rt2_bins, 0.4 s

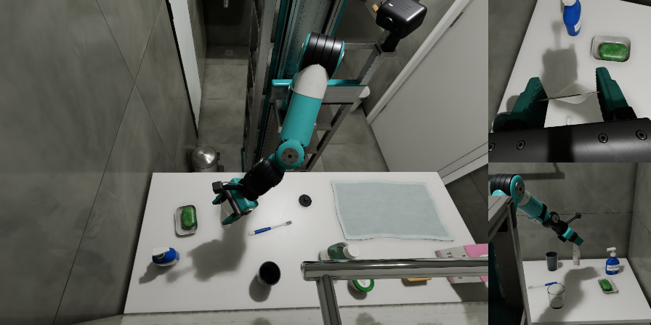R 679 -414 276, 29 -65 -70, -91 -41 0, 58. Camera 890 -394 915, -51 7 -86, 6 100 4

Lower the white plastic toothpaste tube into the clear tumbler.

0 63 171 140 127 129 87 100
